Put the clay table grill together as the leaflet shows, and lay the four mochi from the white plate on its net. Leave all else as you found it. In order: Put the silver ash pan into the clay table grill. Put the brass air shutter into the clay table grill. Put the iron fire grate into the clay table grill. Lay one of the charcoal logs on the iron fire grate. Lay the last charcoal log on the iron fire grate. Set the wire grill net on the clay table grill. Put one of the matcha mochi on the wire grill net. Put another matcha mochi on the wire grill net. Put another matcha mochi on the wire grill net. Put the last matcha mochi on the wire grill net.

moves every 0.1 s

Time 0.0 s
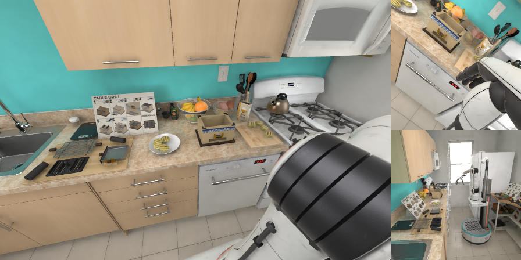C535 R612613349500600500472500596136t521485675i530648677m506649678r482650673l460647646e535535272

R499500500
hold
Ri501500500m501500500r500485502l500497502
Ri503500500m502500500r501441491l502469509
Rm503500500r502416458l509424494
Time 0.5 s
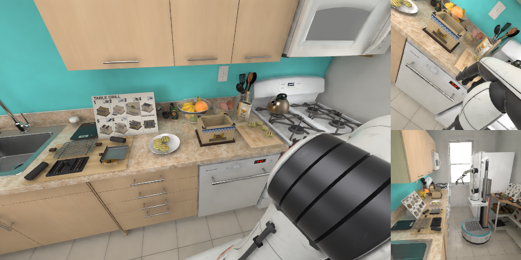C535 R612613349500600500472500596136t521485675i532648677m507649678r483609671l461627653e535535272

Ri503501500r503429424l511413455
Rr501467433l506445432
Rr501494464l502484451
Rl501501481
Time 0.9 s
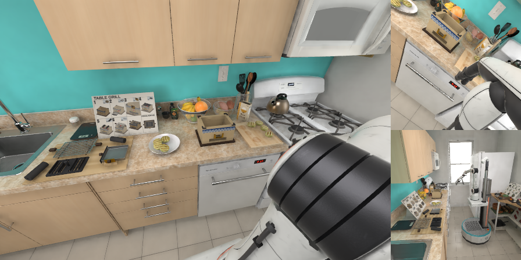C535 R612613349500600500472500596136t521484675i534648677m509649678r485557595l469554590e535535272

Rr501500498l501502495
Rl500502495 B501502500
Rl500501496 B504508500
R499499500 B509516500
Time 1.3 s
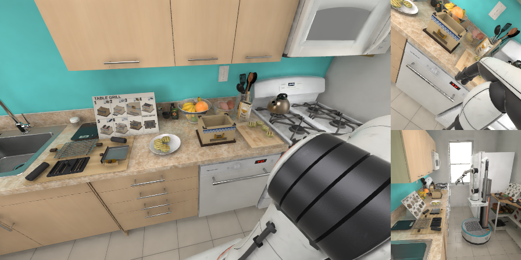C535 R611613349500600500472500596136t521484675i534648677m509649678r486557594l469556585e536535272

B513524500
B517532500
B521538500
B524544500
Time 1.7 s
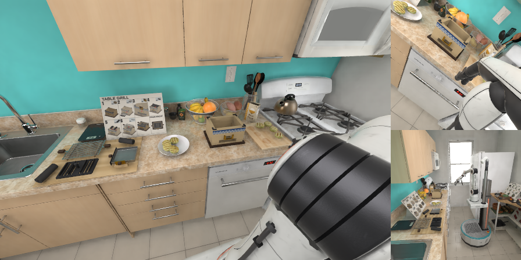C535 R611613349500600500472500596136t521484675i534648677m509649678r486557594l469556585e538535272

B527549500
B529554500
B531557500
B532560499
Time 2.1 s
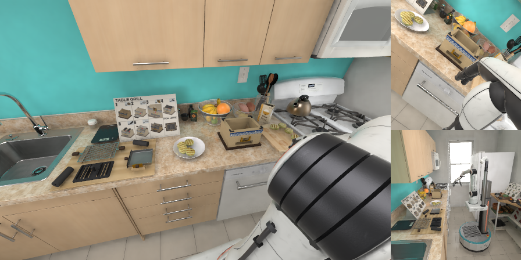C535 R612613349500600500472500596136t521484675i534648677m509649678r486557594l469556585e539535272

B533560499
B533561500
B533560500
B531557500
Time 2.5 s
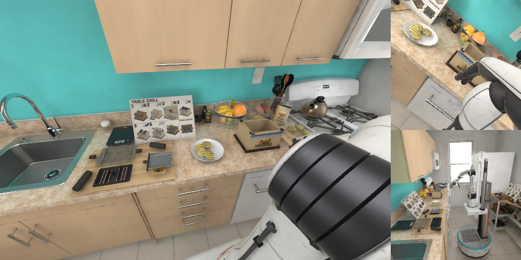C535 R612613349500600500472500596136t521484675i534648677m509649678r486557594l469556585e536535272

B530555500
B527550500
B524545500
B521540500
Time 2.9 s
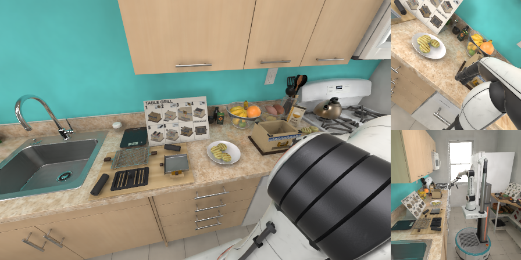C535 R612613349500600500472500596136t521484675i534648677m509649678r486557594l469556585e538535272

B518533500
B514525500
B510518500
B505510500
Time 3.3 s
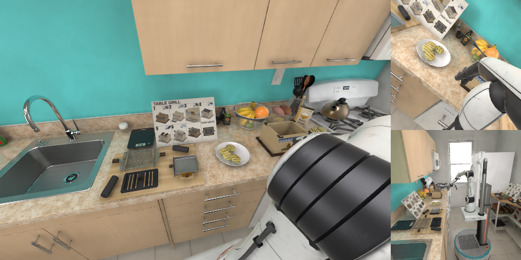C535 R612613349501600500472500596136t521484675i534648677m509649678r486557594l469556585e536535272

hold
hold
hold
hold
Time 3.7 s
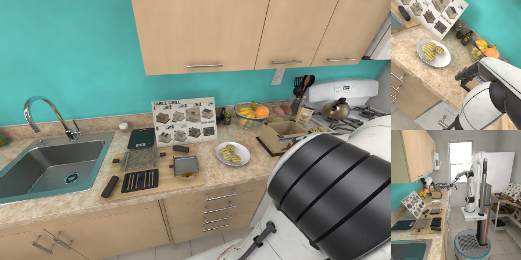C535 R612613349500600500472500596136t521484675i534648677m509649678r486557594l469556585e535535272

hold
R499501500
R499505500e500506500
R499511500e500513500
R499517500e500519500
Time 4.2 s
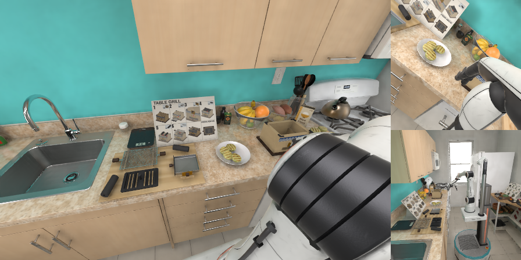C535 R612613349500600500472500596136t521484675i534648677m509649678r486557594l469556585e535535272

R500523500e500521500
R500528500e501521500
R499524500e500520500
R499520499e499520500
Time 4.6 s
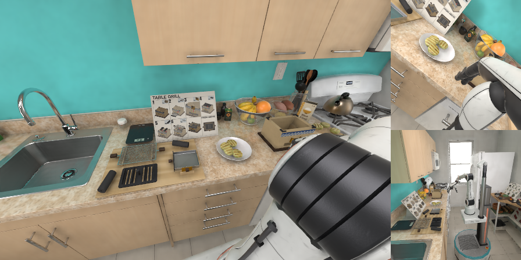C535 R612615349500600500472500596136t521484675i534648677m509649678r486557594l469556585e536535273

R499519499e499520500
R499518500e500520500
R499518500e500520500
R499519500e500520500
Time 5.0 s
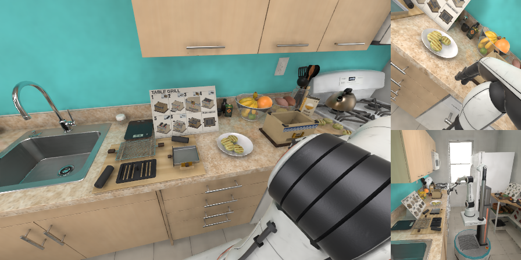C535 R612614349500600500472500596136t521484675i534648677m509649678r486557594l469556585e536535273

R499519500e500520500
R499520500e500521500
R500520500e500521500
R500520500e500521500
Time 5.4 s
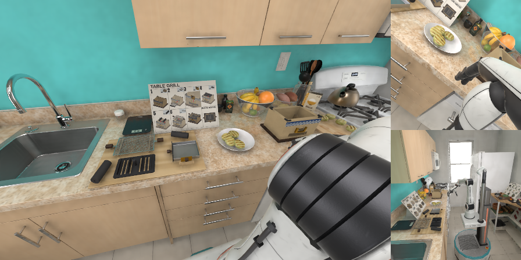C535 R612614349500600500472500596136t521484675i534648677m509649678r486557594l469556585e536536273

R499519500e500521500
R499515500e499521499
R499507500e499514499
hold
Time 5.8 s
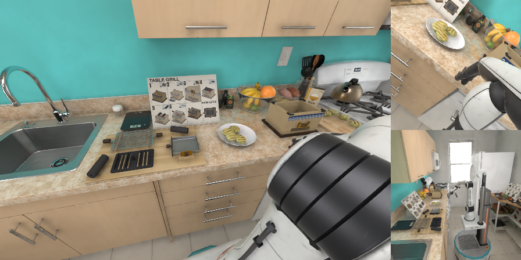C535 R612613349500600500472500596136t521484675i534648677m509649678r486557594l469556585e535536272

hold
hold
R500501500
hold
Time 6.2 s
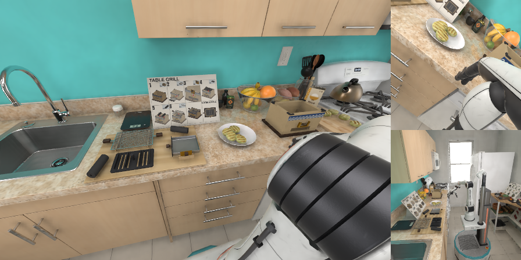C535 R612613349500600500472500596136t521484675i534648677m509649678r486557594l469556585e535535272

R495499503500502500500t500505501i500495501m500495500
R485495510500505500500t500510502i500489501m500489500
R473492518500509500500t500512501i500489500m500488500
R464489524500513499500t500513500m500488500
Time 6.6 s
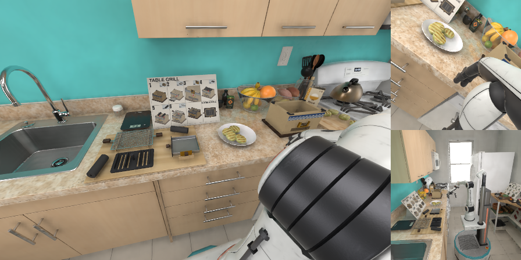C535 R606611354500600500479500598123t521494677i534636679m509639678r486557594l469556585e530535270

R459487527500515499500t500510500i500494499m500488500
R457487529501515499500t500511500i500489500m500488500
R457487529502515499500t500512500i500488500m500488500
R457487529502516500500t500511500i500489500m500488500
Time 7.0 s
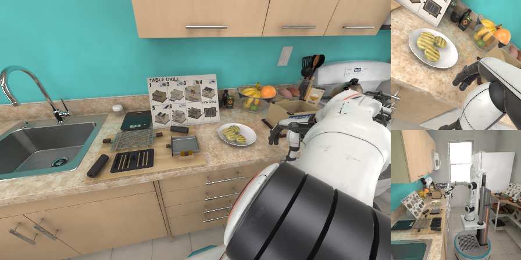C535 R588606366500600499502501600095t522508677i534625678m509624678r486557594l469556585e520536260

R457487529501515500500t500510500i500489500m500488500
R459488528501514499500t500510500i500488500m500488500
R459489526502514499500t500509500i500488500m500488500
R458490523502514500500t500509500i500488500m500488500
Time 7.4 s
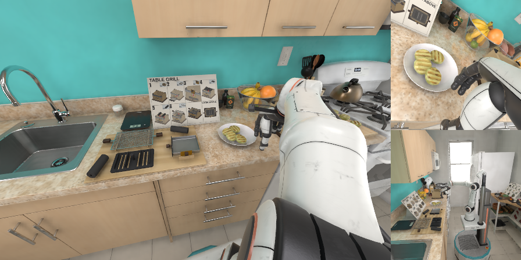C535 R570601378501600499525500597068t522521677i534611678m509609678r486557594l469556585e520537253

R457492522502514500500t500509500i500489500m500495500
R456493521501515500500t500510500i500494500m500495500
R453494519501515500500t500502499m500497499r500500499l501500499
R451496517501515500500t500499500i500499500m500498500
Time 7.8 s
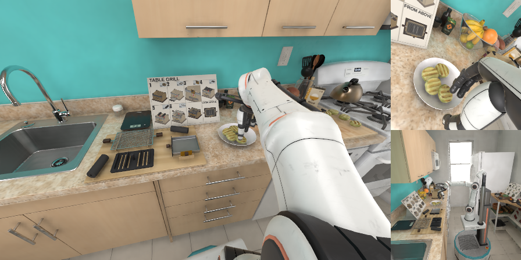C535 R551598387501600500547499588049t522531677i534601678m509601678r486557594l470556585e526536253

R450498515501515501500t500499500
R449499513500515501500t501513498i499493499m500495499r500501498l500500498
R449500511500515501500t500502500i500499500m500499500r500500501l500500501
R448502508500516501500t500503500i500499500m500499500r500500501l500500501
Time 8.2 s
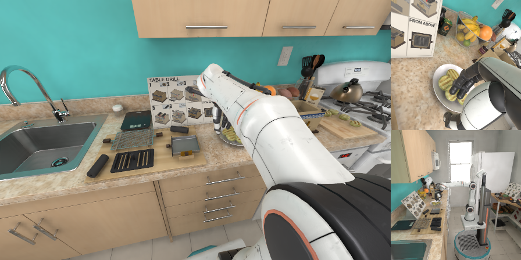C535 R529597393502600502566498575039t522536676i533596678m509598677r486557593l470556583e529535262

R447503504499516501500t499496501i501504500m500503501
R448503500499515501500i500502500
R448504496499516501500
R449505491499516501500
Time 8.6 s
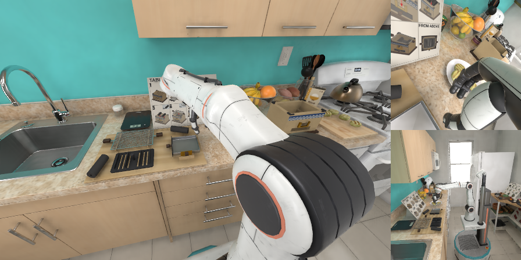C535 R506598393502600502583497556046t521533677i534600678m509600678r486557594l470556585e524535276

R449506488498516501500
R450506485498515501500
R451507482498515501500
R454507481498515501500
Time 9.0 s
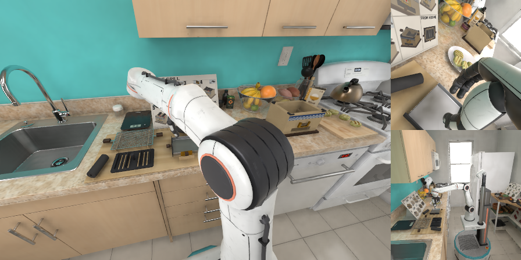C535 R483600387503600502594497535046t521533677i533600678m509600678r486557594l470556585e514538287

R456507482498514501500
R465506485498511501500
R476504489498508502500
R489502494498504502500
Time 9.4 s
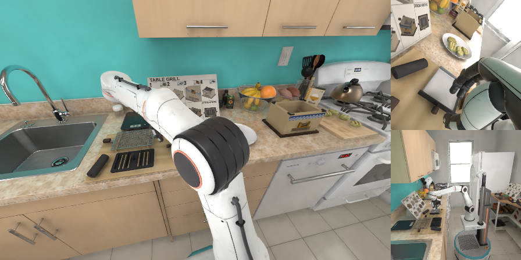C535 R467602380503600502598497518046t521533677i533600678m509600678r486557594l470556585e505542293

R498501498
R502501500499500501500
R502500500
hold
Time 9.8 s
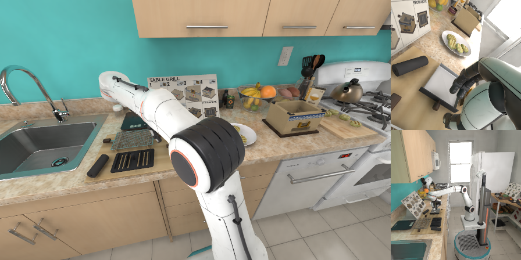C535 R466602380502600501599498517046t521533677i533600678m509600678r486557594l470556585e504542294

hold
hold
R502498499
R503498499
hold
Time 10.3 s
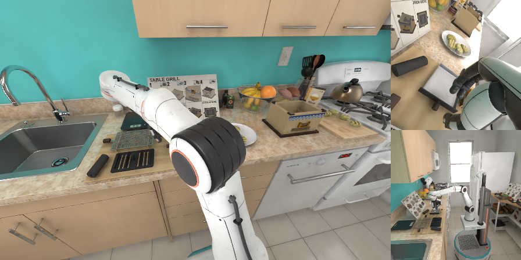C535 R467602380502600501598498517046t521533677i533600678m509600678r486557594l470556585e504542294

hold
hold
R501508506500501500500
R501516512
R502522513
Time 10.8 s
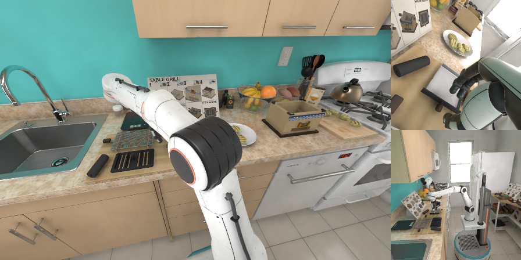C535 R467606383502600500599498516046t521533677i533600678m509600678r486557594l470556585e503543296

R502521511500501501500
R502519506
R501514501
R501510499
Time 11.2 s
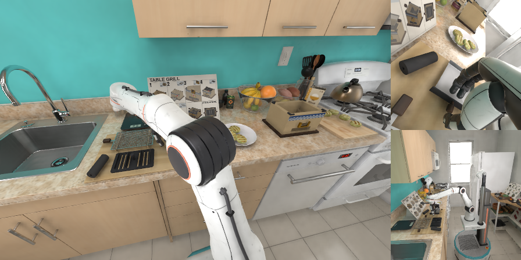C535 R467614386502600500599498515046t521533677i533600678m509600678r486557594l470556585e502544298

R501507499
R502504499
hold
hold
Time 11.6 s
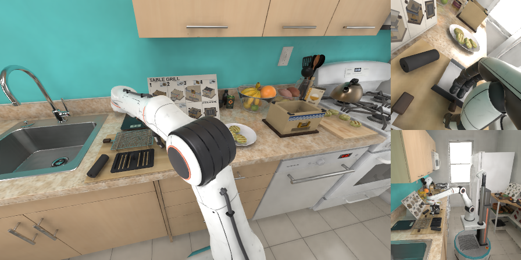C535 R467617386502600500599498515046t521533677i533600678m509600678r486557594l470556585e502544298

hold
R501501499
hold
R501502499
hold
Ri501501501
Rm501500500
hold
R501500499i500502500
R501499498t500503500i500497500m500497500
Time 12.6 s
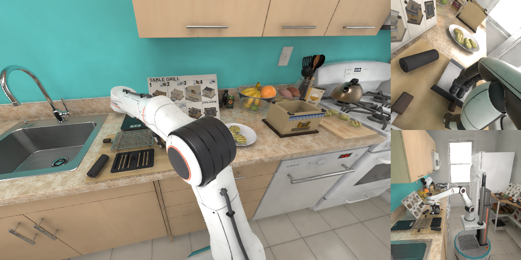C535 R467617385502600501599498515046t521532677i534600678m510600678r486557594l470556585e502544298

R502499498t500505500i500494500m499495500
Rm499495500
R501499499500501500500t500504500i500494500m500495500
Rt500504500i499494500m500495500
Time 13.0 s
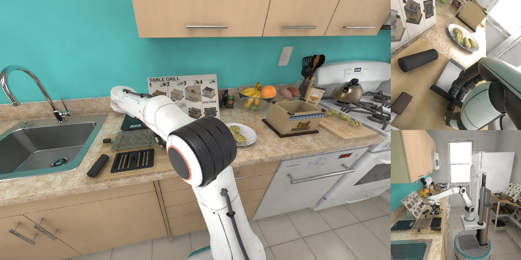C535 R467616385502600500599498515034t522538677i534593678m509594678r486557594l470556585e502544298

Rt500504500i499494500m500495500
Rt500504500i500498500m500495500
Rt500499500m500499500
Rt501512497i499492498m500495498r500500498l501500498
Rt502525493i498485496m499489495r500500496l501500496
Rt503535488i497481494m499484493r500500496
